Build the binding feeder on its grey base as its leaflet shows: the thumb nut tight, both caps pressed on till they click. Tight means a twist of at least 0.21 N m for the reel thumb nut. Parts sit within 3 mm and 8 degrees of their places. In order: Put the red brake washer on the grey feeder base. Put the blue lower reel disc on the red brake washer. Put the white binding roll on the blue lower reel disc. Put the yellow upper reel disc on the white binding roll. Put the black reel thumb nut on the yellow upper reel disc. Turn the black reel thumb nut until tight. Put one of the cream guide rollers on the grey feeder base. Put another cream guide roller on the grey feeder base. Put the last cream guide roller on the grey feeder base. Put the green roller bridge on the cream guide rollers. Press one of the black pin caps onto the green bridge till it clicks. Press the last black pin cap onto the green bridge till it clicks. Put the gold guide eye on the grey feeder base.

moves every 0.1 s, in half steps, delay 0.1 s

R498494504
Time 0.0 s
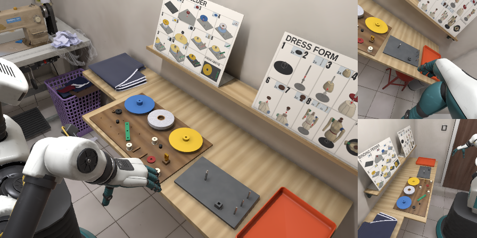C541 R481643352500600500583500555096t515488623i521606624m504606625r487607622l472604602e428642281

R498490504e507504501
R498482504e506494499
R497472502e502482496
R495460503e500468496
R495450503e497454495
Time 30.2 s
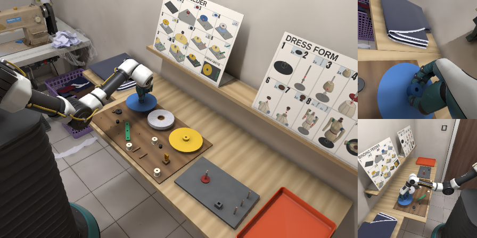C541 R470706524500600500496500600020t515528624i524563625m505563625r490541557l478542551e419667444

R562486403500516500500
R564484399500516500500
R563486400500516500500
R564484402500518500500
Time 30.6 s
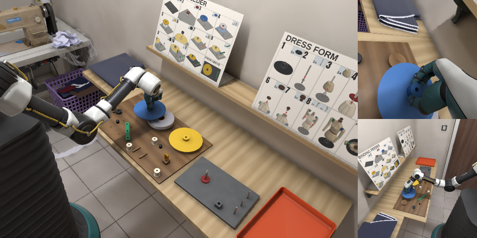C541 R483704507500600500507500600020t515528624i524563625m505563625r490543556l478542551e426671430

R564486402500518500500
R564486402500518500500
R563486400500516500500
R564484402499516498500
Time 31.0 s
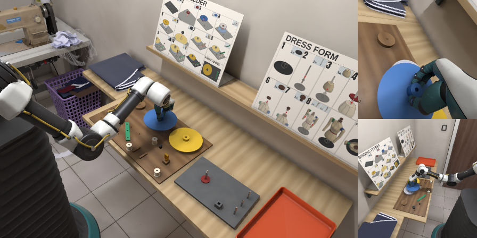C541 R496702488500600500519500598020t515528624i524563625m505563625r490543556l478542551e436671412

R564486402499516498500
R565486401500518500500
R564486399500518500500
R564484399500518500500
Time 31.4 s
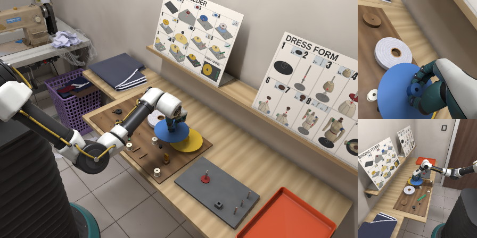C541 R507700472501600500528500596020t515528624i524563625m505563625r490543556l478542551e444665394

R564484399500516500500
R565484401500518500500
R564484402499518498500
R563486400499518498500
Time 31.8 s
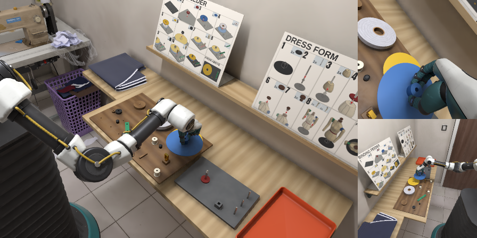C541 R522698450500600500540500591020t515528624i524563625m505563625r490543556l478542551e451654379

R564486399499516498500
R565486401500516500500
R558490412500516500500
R544498429500514500500
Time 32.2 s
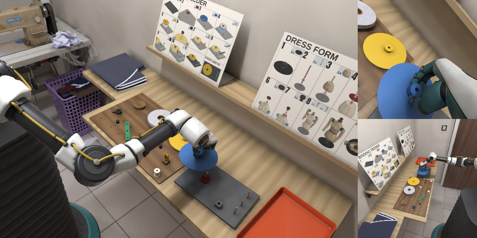C541 R534696434501600500549500587020t515528624i524563625m505563625r490543556l478542551e455643370

R526512453
R510526478
R500528496
R497518502
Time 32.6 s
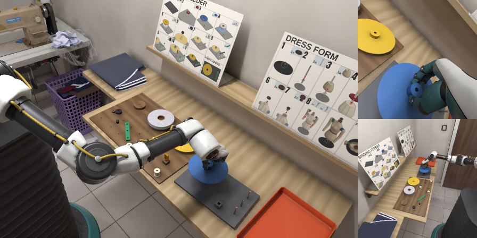C541 R543698421500600500556500583020t515528624i524563625m505563625r490543556l478542551e456641371

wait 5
R497494502
hold
hold
R495496503
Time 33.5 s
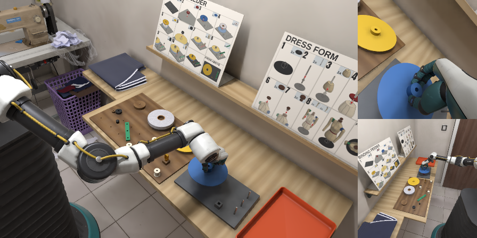C541 R543701421501600500556500583020t515528624i524563625m505563625r490543556l478542551e456643372

R496500505503500501500
R496502505
R497504502
R497502499
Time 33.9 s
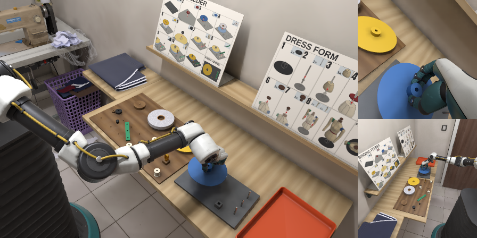C541 R543702422500600501556499583020t515528624i524563625m505563625r490543556l478542551e456644373

R497504499
R497504499
R496504500
hold
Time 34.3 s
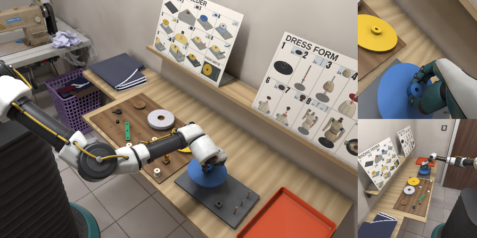C541 R543703422500600501556499583020t515528624i524563625m505563625r490543556l478542551e456644374

hold
hold
R496512500
R497530502
R497544502
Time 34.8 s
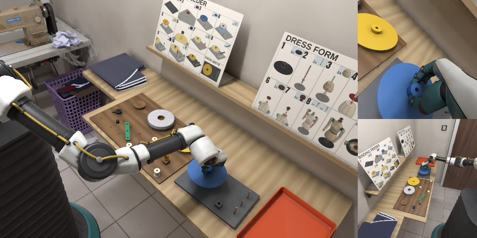C541 R543705422500600501556499583020t515528624i524563625m505563625r490543556l478542551e456645374

R497544502
R497538502
R496528500t501520494i498488497m500491497
Rt500507498i499496499m500497499
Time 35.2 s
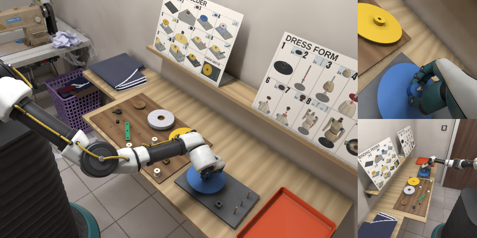C541 R543714422500600501556499583020t515527624i524563625m505563625r490543556l478542551e455649380

R496500500t500499500i500501500m500501500
Rt500497500i500503500m500503500
Rt500496500i500505500m500505500
Rt501489500i500513500m500514500r500498504l500499504
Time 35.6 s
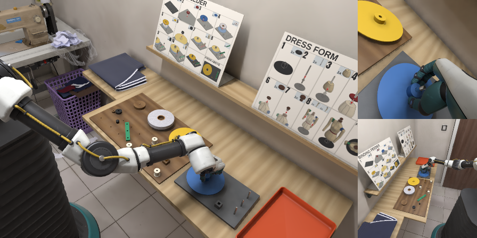C541 R543715422500600501556499583026t515524624i524566625m505565625r490543556l478542551e455649381

Rt501491500i500511500m501511500r500499504l500499503
Rt500495500r500498507l501498506
Rr500500504l501500503
R496482500r500501503l500500503
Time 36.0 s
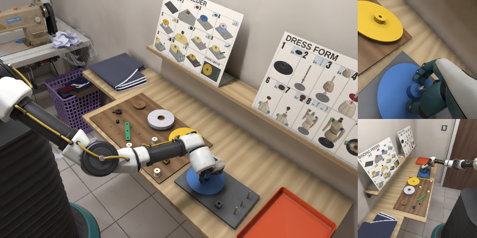C541 R543715422500600501556499583046t515516624i524577626m506577625r490541562l478540556e455649381

R496458500r500500502l500500502
R498438501r500500502
R497432499
R496448500r500499501l501500501
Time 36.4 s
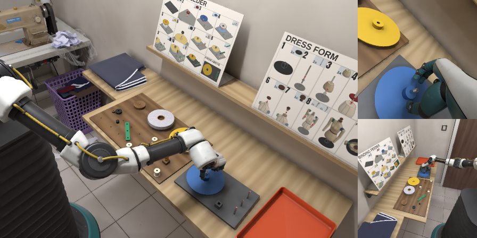C541 R543708422500600501556499583046t515516624i524577625m506577625r490541565l478540558e455647377

R496472500
Rr500499501
Rl500499501
hold
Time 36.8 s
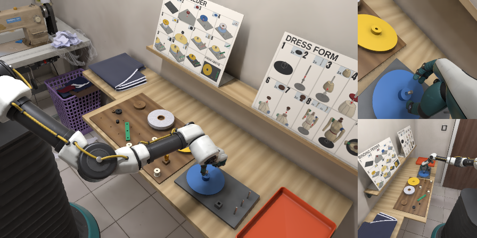C541 R543703422500600501556499583046t515516624i524577625m506577625r490540566l479540559e456644374

hold
Rt500494501i500508499m500504500r500500501
Rt499478500i499526496m500516499r500499512l501500505
Rt499463494i498539490m499535493r497523541l499507529
Rt500460486i497537486m498542487r497567545l494541544
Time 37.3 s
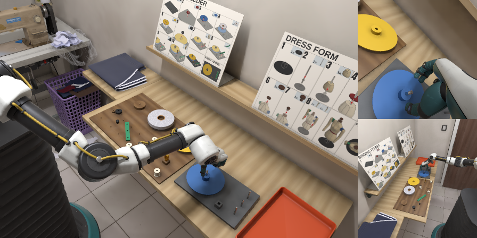C541 R543703422500600501556499583062t515508625i524588625m506583625r490539569l479538561e456644374

Rt501470483i498527485m498535484r496582524l489578523
Rt500484487r500560500l490573497
Rt500494493r502525493l496541483
Rr501513493l502512490
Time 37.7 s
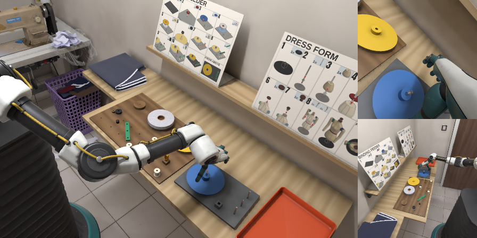C541 R543703422500600501556499583096t515466609i521628608m504628610r486617611l469609598e456644374

R495496503t501503503i500496503m500497503r500505498l503504496
R485496518t500504503i500498502m500499501r500502500
R474498540t500502503i500497503m500497503
R458500568t500505504i500498502m500498501
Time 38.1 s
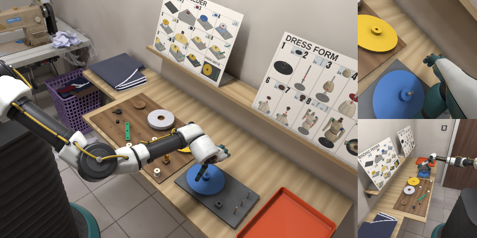C541 R542703423500600501556499583096t515467609i521627609m504628610r487628607l470622588e455645374

R448500587t500500501i500499501m500499501
R441500598t500504502i500497501m500499500
R438502602t500498499i500501500m500500501
R438502605500502500500i500501500
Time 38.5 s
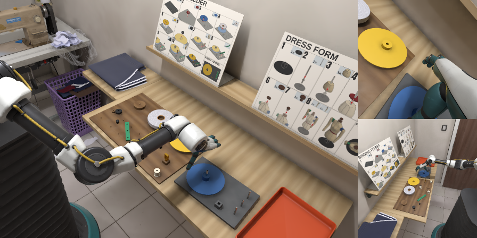C541 R533704438500600501556499583096t515469612i521625611m504626611r487627608l470622587e452651376

R439502604t500497498
R440502605
R439502604
R438502605
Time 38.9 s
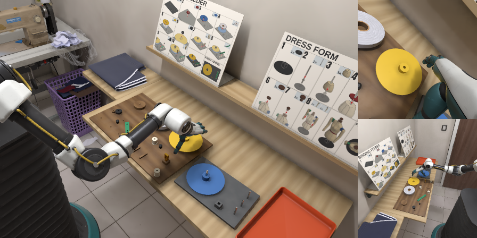C541 R522705457500600501556499583096t515467610i521626611m504626612r488627608l470622587e446662387

R438502602
R438504605498500501500
R439502604
R438502605
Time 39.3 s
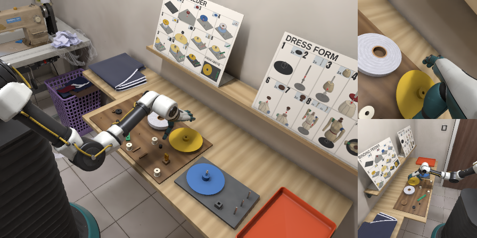C541 R510706477500600501556500583096t515467610i521626611m504626612r488627608l470622587e437671405

R438502602
R443506597
R448514587
R464528555
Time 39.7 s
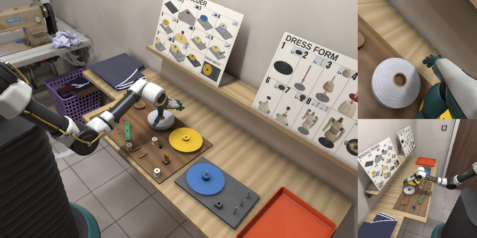C541 R498707496499600500557500583096t515467610i521626611m504626612r488627608l470622587e427673424

R482536522
R496528500
hold
hold
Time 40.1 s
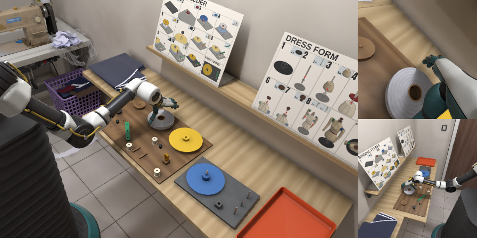C541 R494713503499600500556500583096t515467610i521626611m504626612r488627608l470622587e423673429

hold
hold
R495508499499498498500
R494518497t500504503i500493505m500494505r500494505l501494506
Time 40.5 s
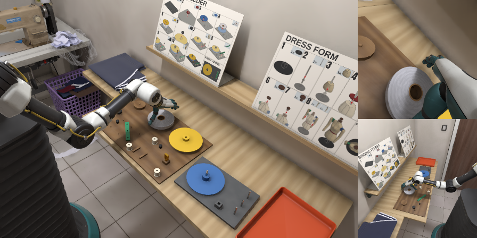C541 R494714503500600500556500583096t515467610i521626611m504626612r488627608l470622587e423673429

R494518497t500510508i500487510m500488509r500488509l501489510
R497508499t500512508i500487509m500487509r500487509l501489510
Ri500486508m500487508r500487508l501490508
Rt500503502i500496502m500494503r500493504
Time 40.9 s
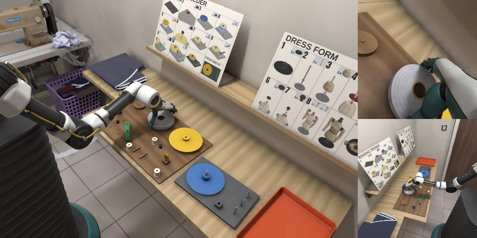C541 R494717503500600500556500583096t515475616i521616619m504616620r488616616l471612596e422674429

Rt500502500i500492503m500500499r500496502
Rt501513505i500488504m500499498
Rt501521507i499484505m500496499
Rm500494501
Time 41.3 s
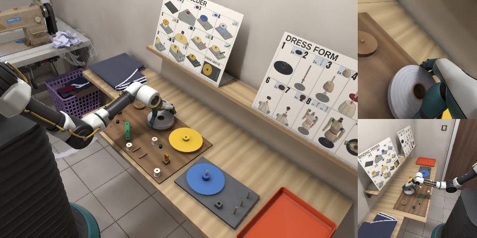C541 R494717503500600500556500583096t515476617i521613620m504613621r488609620l472606601e422674429

Rt500524507i499480507m500489504r500496501l500497502
R497488499t499523506
R497472499i500479507
R500458496
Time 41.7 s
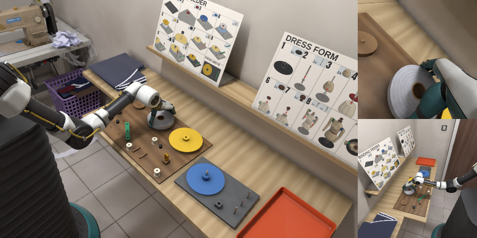C541 R494716503500600500556500583096t516479619i521614620m504612622r487609620l472604603e422674429

R505448488
R514454471t497522505
R524464454500502500500
R538474433500504500500
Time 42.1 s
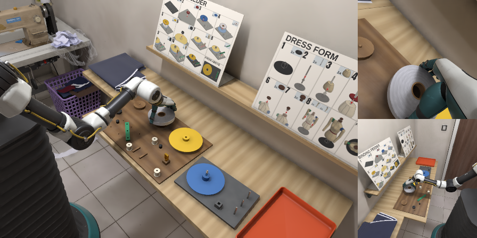C541 R495709500500600500556500583096t517479619i521614620m504612623r487609620l472603603e424673427

R549480412502504499500
R555482399502504499500t496521505r501495501
R558482396500506500500
R558480396500506500500
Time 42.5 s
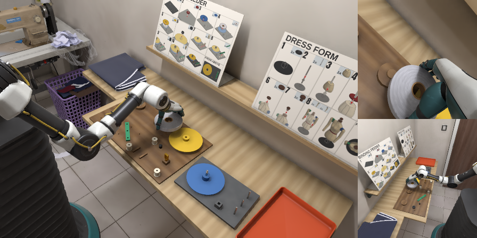C541 R503706488501600500557499582096t516480619i521614620m504613623r487609620l472603603e432673413

R558480396500506500500
R556480397
R558480396500504500500
R558480396502504499500t497520505
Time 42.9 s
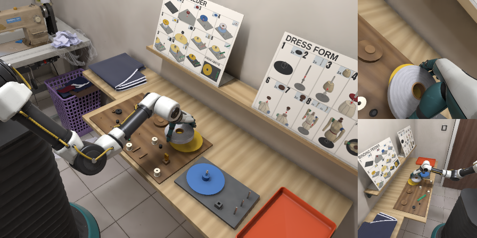C541 R516703466500600500561499580096t515479619i522614620m504612623r488609620l472603603e442667394

R560480395502506499500
R559480393502506499500
R558480396500506500500
R557482394500506500500
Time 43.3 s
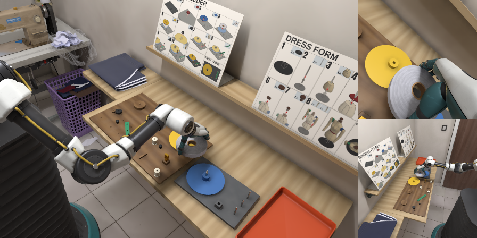C541 R528700446501600501563498578096t515479619i522614621m504612623r488609620l472603603e449655377

R556484397500506500500
R547504413
R533538440499502498500t497519505i498480507m501489502
R515560470
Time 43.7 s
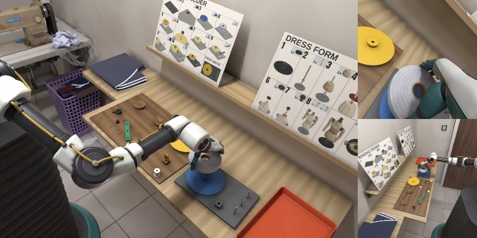C541 R540698427501600501566499575096t515479619i522614621m504612623r488609620l472603603e454644369

R504560491
R500538500
R497516502
R496502500
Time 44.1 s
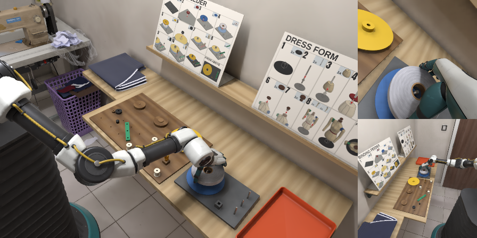C541 R542709423501600501566498575096t514478619i521614621m504612623r487609620l472603603e453649374

hold
Rt498519505i498481506r501494502
hold
R496494500505500504500
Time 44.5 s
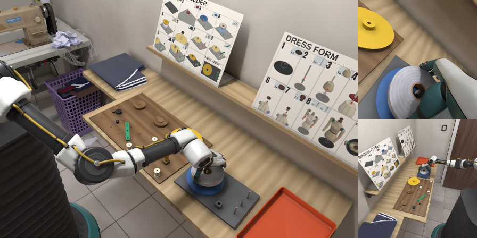C541 R542710423501600501566498575096t514478619i521614621m504612623r487608620l472603603e453649374

R496494500511500507500
R496494498513500511500
R496494498513500511500t499519505i498483506r501493502
hold
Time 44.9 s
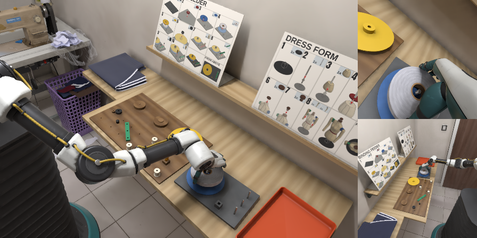C541 R542710423497600506566497575096t514478618i521613621m504611623r488608621l472603603e454648374

hold
hold
hold
R497498502502500499500
R497500502503500501500
